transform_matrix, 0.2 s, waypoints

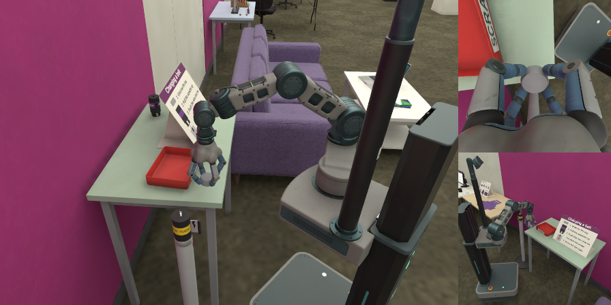R 443 230 80, 0 0 -100, -97 26 0, 48, tips 0 -34 156, 34 0 156, 0 33 157, -33 0 156. Base. Camera -269 854 833, 57 -59 -56, -72 -69 0
matrix: -0.257 -0.966 -0.002 0.443 -0.966 0.257 -0.005 0.230 0.005 0.000 -1.000 0.080; gripper: 0.048; thumb: 0.000 -0.034 0.156; index: 0.034 0.000 0.156; middle: 0.000 0.033 0.157; ring: -0.033 0.000 0.156
base: 0.000 0.000 0.000

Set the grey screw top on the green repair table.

matrix: -0.258 -0.966 0.001 0.443 -0.966 0.258 -0.004 0.230 0.003 -0.002 -1.000 0.077; gripper: 0.033; thumb: 0.000 -0.012 0.146; index: 0.001 0.000 0.139; middle: 0.000 -0.001 0.139; ring: 0.001 0.000 0.139
